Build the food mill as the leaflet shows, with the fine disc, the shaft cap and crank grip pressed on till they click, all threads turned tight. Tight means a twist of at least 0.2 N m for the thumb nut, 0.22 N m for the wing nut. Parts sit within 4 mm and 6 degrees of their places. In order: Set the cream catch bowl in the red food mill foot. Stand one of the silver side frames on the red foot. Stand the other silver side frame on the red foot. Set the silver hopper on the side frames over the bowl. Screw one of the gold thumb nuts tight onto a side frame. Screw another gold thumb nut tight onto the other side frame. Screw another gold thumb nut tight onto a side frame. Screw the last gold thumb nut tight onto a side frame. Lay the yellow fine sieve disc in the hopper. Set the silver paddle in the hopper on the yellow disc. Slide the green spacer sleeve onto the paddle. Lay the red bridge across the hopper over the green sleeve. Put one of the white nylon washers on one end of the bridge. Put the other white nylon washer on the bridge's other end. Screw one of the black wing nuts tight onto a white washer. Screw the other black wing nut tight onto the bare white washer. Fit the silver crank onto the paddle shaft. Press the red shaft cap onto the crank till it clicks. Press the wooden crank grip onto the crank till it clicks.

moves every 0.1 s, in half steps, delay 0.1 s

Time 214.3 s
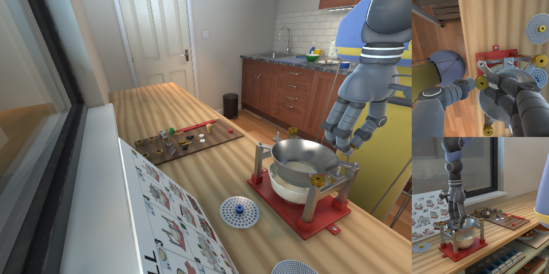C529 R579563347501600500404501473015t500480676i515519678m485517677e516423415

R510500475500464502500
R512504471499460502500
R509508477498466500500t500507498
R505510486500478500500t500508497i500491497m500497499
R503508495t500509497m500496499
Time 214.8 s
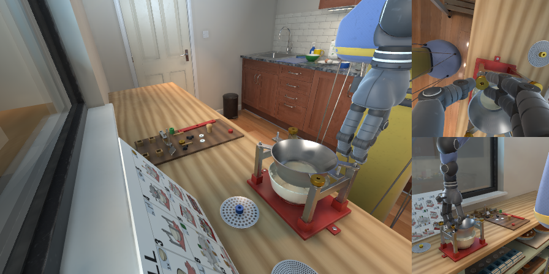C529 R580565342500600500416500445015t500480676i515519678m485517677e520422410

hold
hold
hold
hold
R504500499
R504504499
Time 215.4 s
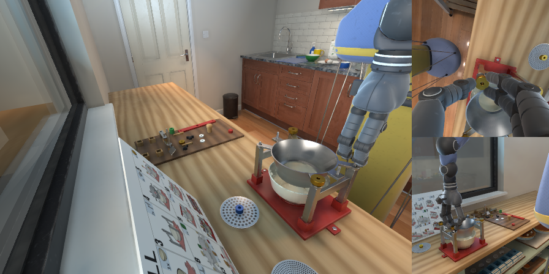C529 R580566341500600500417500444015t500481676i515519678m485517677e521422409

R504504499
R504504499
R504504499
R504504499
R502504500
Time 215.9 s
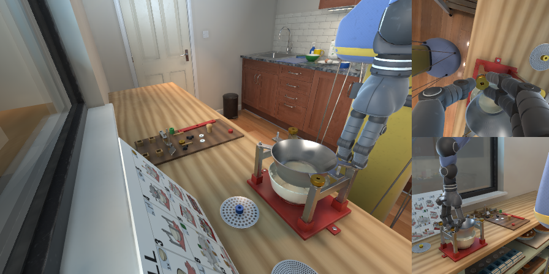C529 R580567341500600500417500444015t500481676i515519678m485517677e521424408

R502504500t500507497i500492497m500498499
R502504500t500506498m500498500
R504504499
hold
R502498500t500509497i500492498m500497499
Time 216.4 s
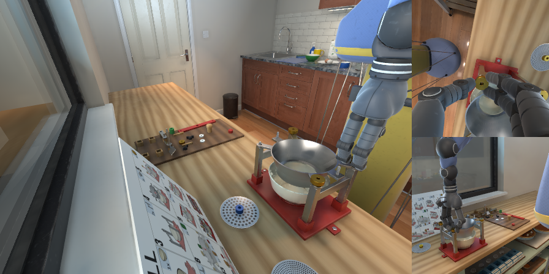C529 R580569341500600500417500444015t500480676i515519677m485517677e520425408

Rt500510497
hold
Rt500510496
Ri500491497
hold
Rt500510496m500496499
R503498497500528500500t500511496i500490497
R503498497500568500500
R503498495500594500500
R503498495500602502500
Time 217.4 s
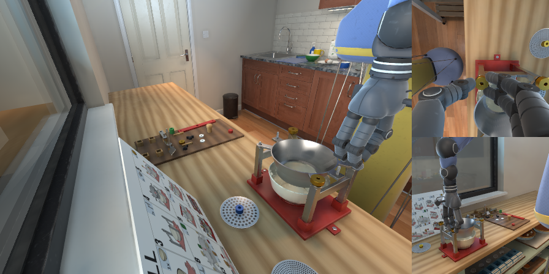C529 R581569341500600500404500471015t500480676i515518678m485516677e519427409

R503498493500604502500
R503500493498604500500e490534509
R503498493498602500500
R501498494500602500500
R500498492500604502500
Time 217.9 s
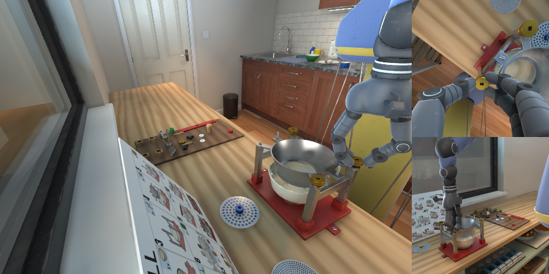C529 R581569341500600500419500558015t500480676i515518678m485517678e516436411

R498498492500604502500
R499498494500604500500
R499498494500604500500e492530510
R497500497500602502500
R497498497499602502500
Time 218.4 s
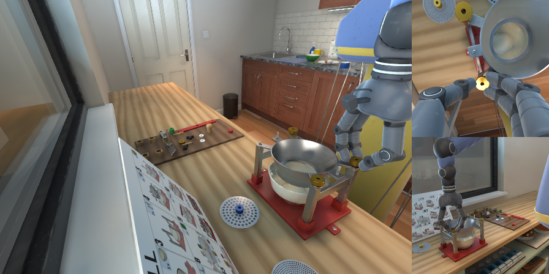C529 R580569340501600501497499600015t500481676i515519678m485518678e514445413

R497498497499602502500t500509496i500489496m500494497
R498498499500602500500
R498498499500604500500e493528512
R498498500500604500500
R500498500500602502500
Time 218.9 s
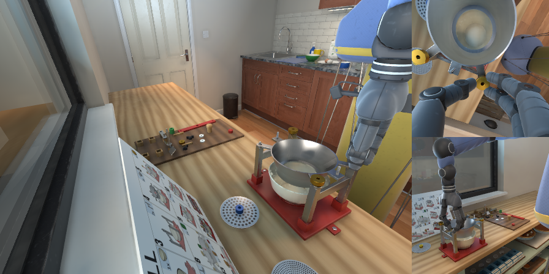C529 R579569340501600500577499563015t500482676i515520678m485518677e513452416

R500498500500600502500e496526509
R500498500500598502500e499488502
R500498502499598502500
R502498501500598502500
R502496501500600500500e496514507
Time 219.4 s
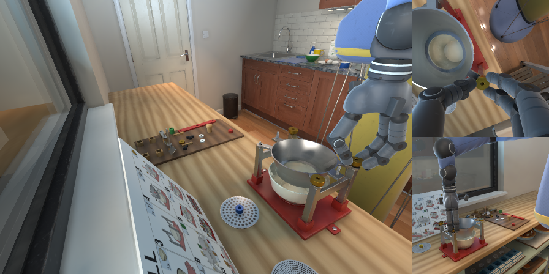C529 R579569341500600500598500481015t500481676i515520678m485517677e512454416

R502498501500598500500e497504507
R502498501500596500500e500478498
R504498501500598500500e500480498
R506498501500598500500
R504496501500596500500m500496499
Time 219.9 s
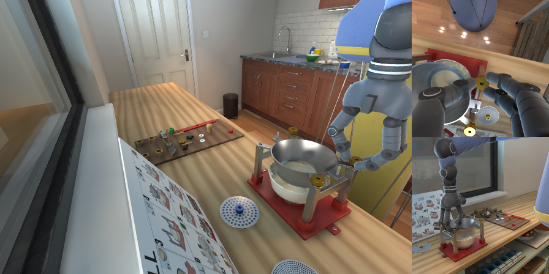C529 R579569341500600500547500412015t500480676i515519678m485517677e512453417

R504498499500594500500e499510502
R506498499500594502500
R506496499500594502500e503482493
R506498499500576500500t500506498i500495498m500498500e501482496
R505498497t500501500i500499500m500499500
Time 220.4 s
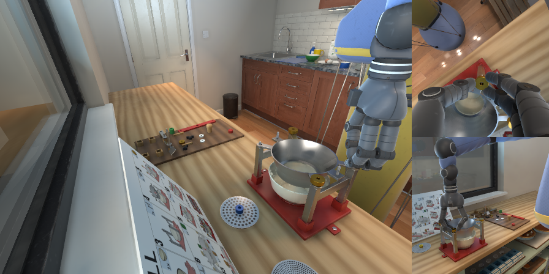C529 R580569342500600500466500406015t500480676i515518678m485516677e512455417

R503498497500494500500t500499500i500502500m500501500e504460493
R502500500500452500500t500498500i500503500m500503500e509446487
R502498500500424500500t500497500i500504500m500505500
R502498500500410500500
R500498500500404500500t500498499i500502500e503472497
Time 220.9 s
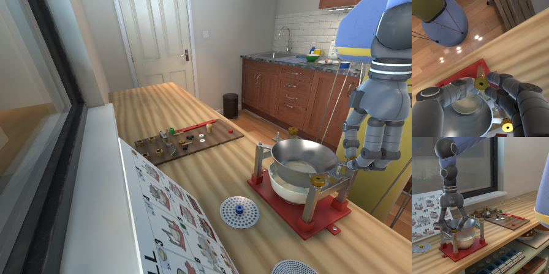C529 R580569341500600500494500400022t500476676i515522678m485520677e513446414

R498498499500402500500t500499500i500502500m500503500
R500498498500400500500t500499500i500502500
R502498500500404500500t500499500m500503500e507474494
R501496498500406500500t500499500m500502501
R501498498500408500500e502488500
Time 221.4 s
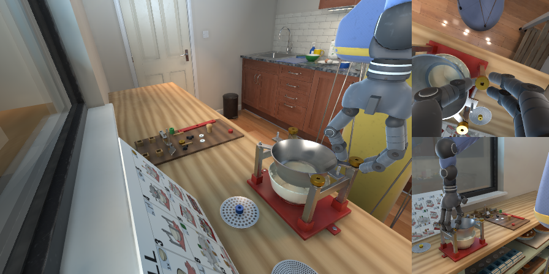C529 R579569341500600500572500431027t500474676i515525678m485524677e515438413

R501498496500404500500
R501498498500402500500
R501498498500400500500
R504500499500400500500e512472489
R503498497500398500500
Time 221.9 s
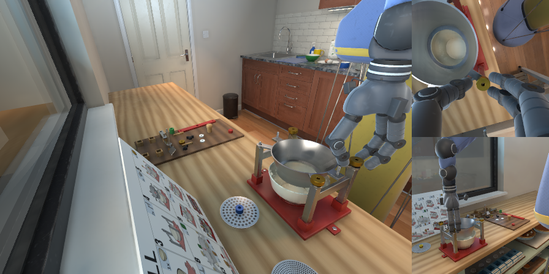C529 R579569340501600500599499511028t500474676i515525678m485525678e517433411

R503496497500396500500
R505498497500396500500e517466486
R505498497500396500500
R506498499500396500500
R504498499500396500500e518466488
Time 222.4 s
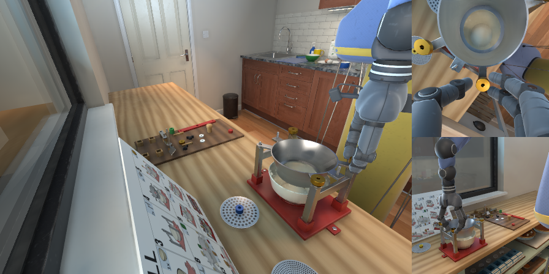C529 R579569340500600500550499587028t500474676i515525678m485525678e521424407

R506498501500396500500
R506498501500396500500
R506498501500396500500e521466487
R504498501500396500500
R504498501500396500500e523464486
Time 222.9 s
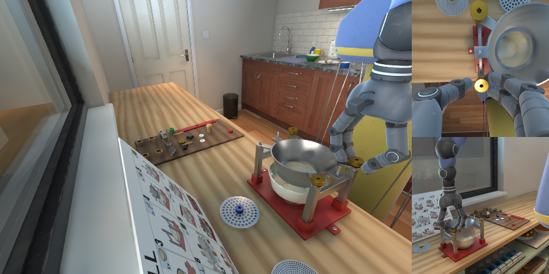C529 R580569340500600500459500591028t500474676i515525678m485525678e527414403

R504498501500396498500
R505498503500396500500e525466486
R503498503500396500500
R502496501500396500500m500501500e529466485
R499498496500396500500
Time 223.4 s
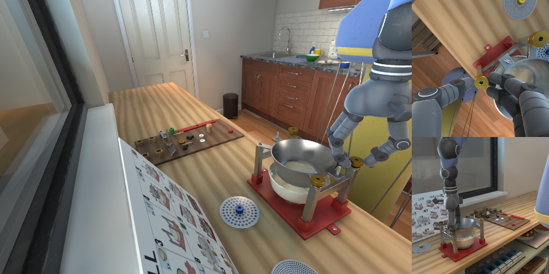C529 R581569341500600500402500521027t500474676i515525678m485523678e534405399

R500500500500394500500e533468482
R500498502500402500500t500504500i500496500m500496500
R502498501500432500500
R504498501500464500500t500504500i500496500m500496500
R502498501t500498500i500496500m500496500
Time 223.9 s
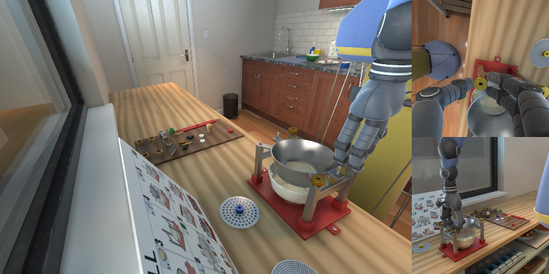C529 R580569341500600500415499447022t500476676i515522678m485521678e542396395

R500498502502496500500i500496500m500496500
R502498500t500504499i500499499m500499499
R504498499500500500500t500509498i500497499m500497499
Rt500512496i500494497m500495497
Rt500507498i500495498m500498499
